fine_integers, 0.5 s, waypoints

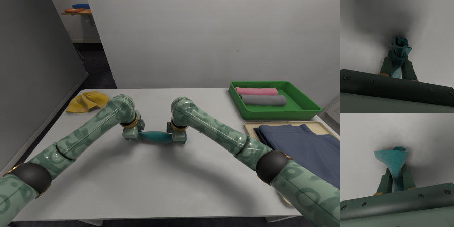R 535 -22 23, 17 11 -98, -98 0 -17, 22. L 548 139 23, 17 -10 -98, 98 0 17, 19. Base. Head 0 45. Camera 191 0 522, 71 0 -71, 0 -100 0
53547,-2190,2310,-20860,20735,-727,2152,54808,13860,2331,20980,20694,781,1928,0,0,0,-16,7862

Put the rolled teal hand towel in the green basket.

54761,-3033,7179,-20845,20761,-630,1234,54992,13163,7221,20966,20671,638,1128,-14,-52,-3,0,7864
